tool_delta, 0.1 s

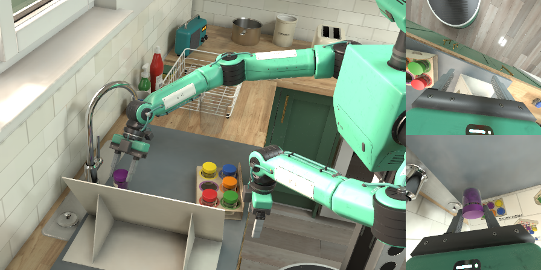R -169 948 1176, -22 82 -52, 93 1 -37, 47. L 229 906 969, -1 100 0, 2 0 -100, 90. Base. Camera 1071, 5 55 83, 100 -9 0

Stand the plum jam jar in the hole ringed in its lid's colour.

R498527493488500484489 L500500500 B500500500
